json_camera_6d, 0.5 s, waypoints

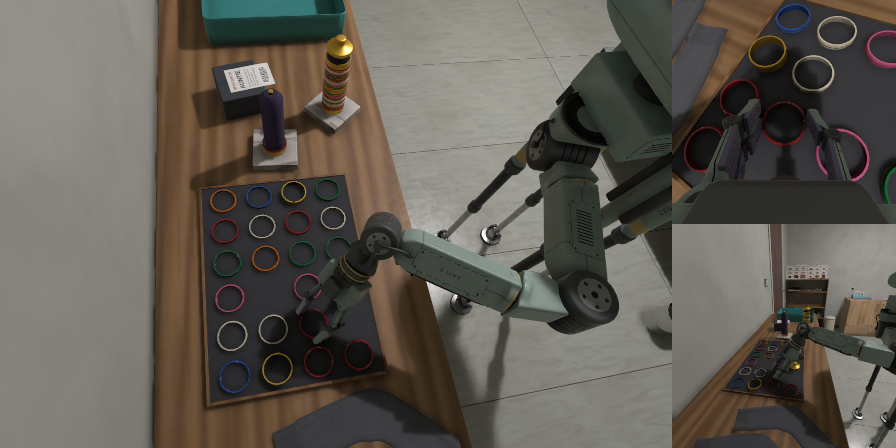R -46 199 798, -51 73 45, -64 -68 36, 58. Base. Camera 841, 9 -41 -91
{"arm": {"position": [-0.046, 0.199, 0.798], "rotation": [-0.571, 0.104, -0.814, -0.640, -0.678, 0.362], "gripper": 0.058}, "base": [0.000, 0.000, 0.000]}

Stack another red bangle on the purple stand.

{"arm": {"position": [-0.045, 0.188, 0.781], "rotation": [-0.570, 0.105, -0.815, -0.638, -0.681, 0.359], "gripper": 0.056}, "base": [0.000, 0.000, 0.000]}
